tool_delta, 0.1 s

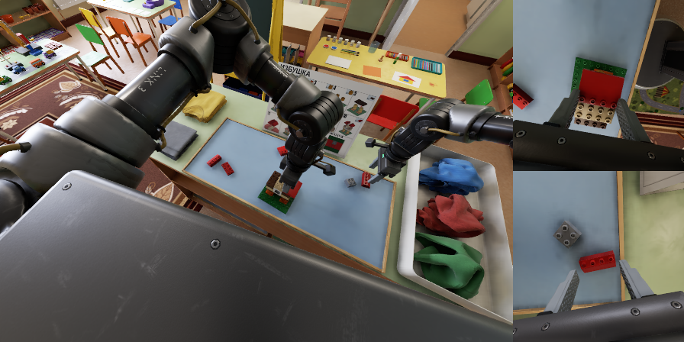R 455 593 325, 0 100 0, 35 0 94, 63. L 112 524 252, 0 100 0, -54 0 -84, 56. Base. Camera 666, 0 87 49, 100 0 0

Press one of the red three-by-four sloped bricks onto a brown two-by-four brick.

R500500500 L499499508500498499490 B500500500
